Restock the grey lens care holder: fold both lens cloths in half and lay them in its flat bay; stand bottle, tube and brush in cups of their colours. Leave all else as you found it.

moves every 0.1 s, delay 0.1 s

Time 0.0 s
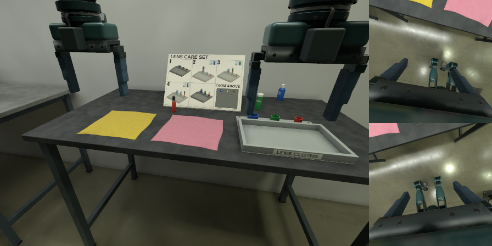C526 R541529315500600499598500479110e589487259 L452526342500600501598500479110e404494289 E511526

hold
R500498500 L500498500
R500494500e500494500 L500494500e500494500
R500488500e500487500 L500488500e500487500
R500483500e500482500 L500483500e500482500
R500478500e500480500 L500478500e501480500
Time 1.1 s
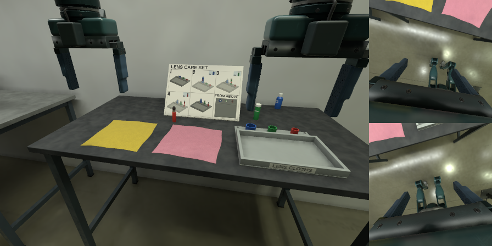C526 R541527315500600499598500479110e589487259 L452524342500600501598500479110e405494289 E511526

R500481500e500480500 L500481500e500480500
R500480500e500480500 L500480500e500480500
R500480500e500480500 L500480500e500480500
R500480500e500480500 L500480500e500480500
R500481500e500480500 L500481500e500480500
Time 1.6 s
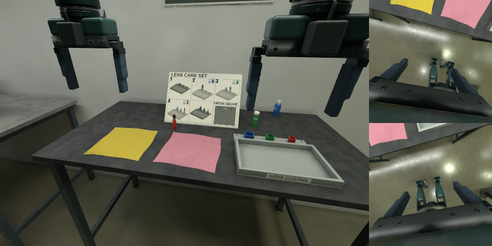C526 R541527315500600499598500479110e589487259 L452524342500600501598500479110e405494289 E511526

R500480500e500480500 L500480500e500480500
R500480500e500480500 L500480500e500480500
R500480500e500480500 L500480500e500480500
R500480500e501480500 L500481500e500480500
R500482500e501480500 L500483500e498481500
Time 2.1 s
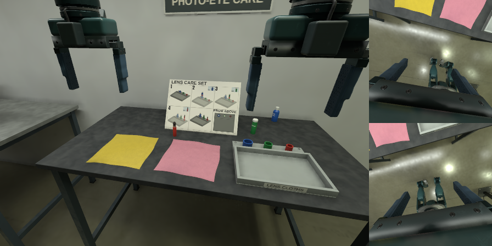C526 R541527315500600499598500479110e589487259 L452524342500600501598500479110e405494289 E511526

R500488500e502482500 L500487500e497483501
R500494500 L500494500e498491500
hold
hold
hold
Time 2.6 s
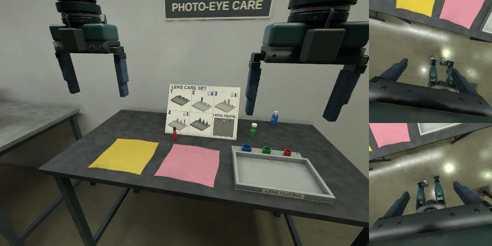C526 R541529315500600499598500479110e589487259 L452526342500600501598500479110e404494289 E511526

hold
R500500500 L500499500
hold
L500499501501501500500
L499499503503501500500
L498499505505502500500
L497499506507503500500e497496492
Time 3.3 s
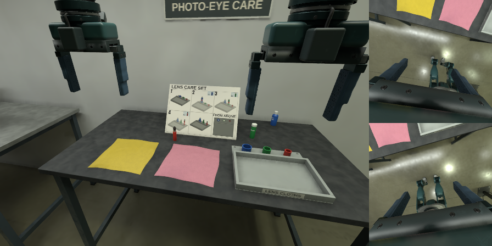C526 R541529315500600499598500479110e589487259 L452526343500600505597501477110e403494288 E511526

L496497508508504500500e496494489
L496496510510505500500e495494489
L495496512512506501500e494495488
L493494513514507502500e493496486
L492492514516508502500e492496484
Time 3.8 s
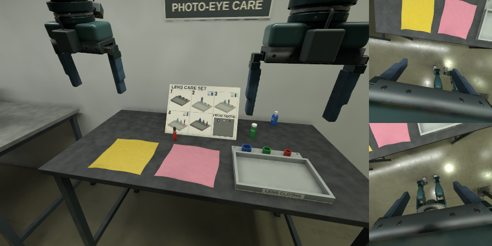C526 R541529315500600499598500479110e589487259 L449524349500597526594508468110e400491282 E511526

L492490515517510502500e491496482
L491488515518512504500e491496480
L491486515519513505500e490497479
L491484515521514506500e489498477
L491482513522515507500e488499475
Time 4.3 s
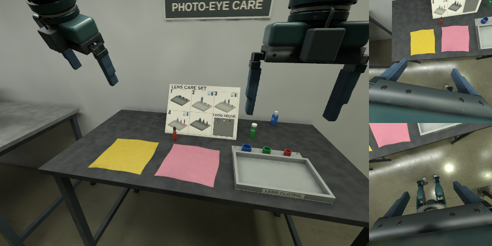C526 R541529315500600499598500479110e589487259 L444517357503582557584529454110e395490271 E511526

L492480510523516509500e488500474
L494479507523518510500e487502474
L497479505524519511500e487505474
L501480504524519511500e488506477
L505481505524519511500e489508482
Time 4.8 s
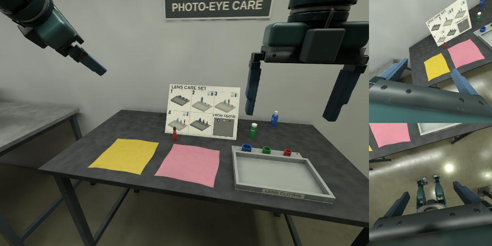C526 R541529315500600499598500479110e589487259 L442506361516551585557565450110e388491257 E511526

L508482506524518509500e489509488
L508482506524518507500e488512492
L506479505525518506500e486516496
L504477501528518505500e483521498
L504477495530518505500e481525499
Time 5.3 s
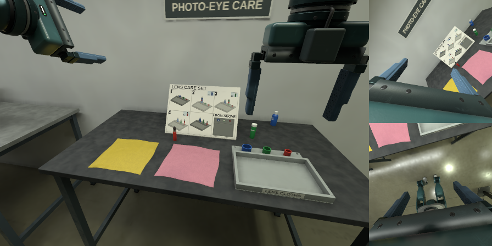C526 R541529315500600499598500479110e589487259 L446495363542510590532591474110e381499253 E511526

L506480486529519505500e481529500
L510486477529521507500e481533501
L514495470529522508500
L518507464528524510500e485534505
L518516461526523512500e488532505
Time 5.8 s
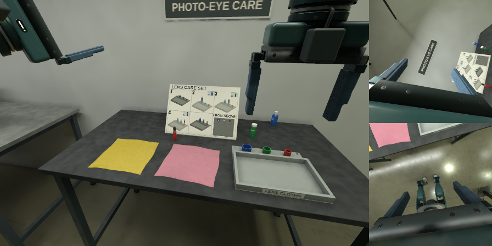C526 R541529315500600499598500479110e589487259 L452490350575475561518597518110e371517254 E511526

L517525461525521514500e490532506
L516533463524519516500e492531507
L515541466523517518500e494528507
L514546470522516519500e496526509
L514550473522516519500e498527513
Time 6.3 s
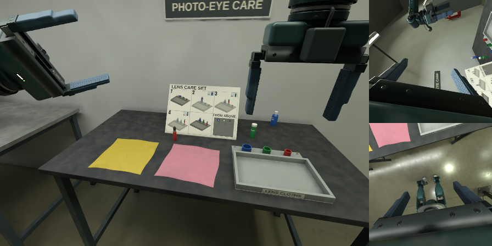C526 R541529315500600499598500479110e589487259 L460509330597484520502582557110e367533258 E511526

L515553475522516520500e499526515
L514556476521517521500e501522516
L512557478519517521500
L510558480518517521500
Re500500500 L507557483518518522500e506517520
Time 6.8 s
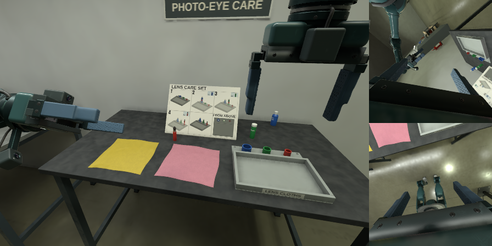C526 R541529315500600499598500479110e589487259 L467540317597520489499554584110e368545266 E511526

L503555486518518522500e506511521
L500556488519519524500e508508523
L497553493517518523500e509507523
L494546497515516522500e509505521
L491541501515515522500e509503520
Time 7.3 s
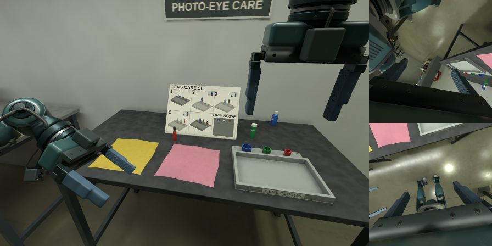C526 R541529315500600499598500479110e589487259 L467568313573563473513526596110e372550277 E511526

L488536504515514521500e509501518
L486531507514513520500e509499517
L486526509512512519500e510500517
L486522511512511519500e509497516
L485518512511510518500e507496513
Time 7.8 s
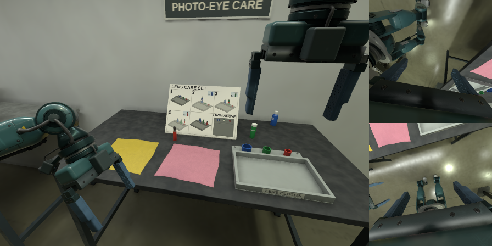C526 R541529315500600499598500479110e589487259 L460585317538590480530508595110e377549287 E511526

L485513512510508516500e508496512
L487510513509507514500e508497511
L488507512509507513500e507494510
L489505511508506512500
L491502510506504510500
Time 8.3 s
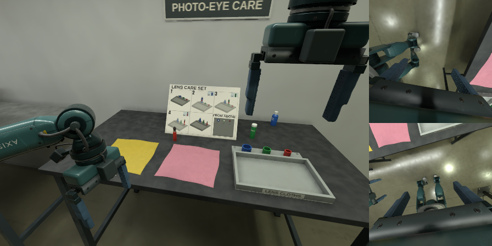C526 R541529315500600499598500479110e589487259 L452590324511599494542501591110e381547292 E511526

L493501508505503508500
L494501506504503506500
L496500504503502504500
L498500502502501503500
L499500501
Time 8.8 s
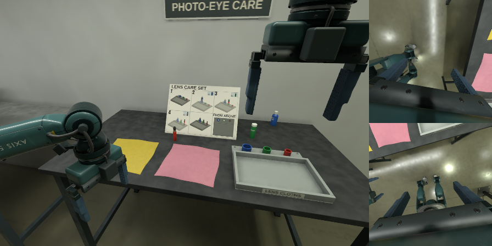C526 R541528315500600499598500479110e589487259 L450590327500600500546500589110e383547294 E511526

hold
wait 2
B501501500
B504504500
B508508500
B512513500
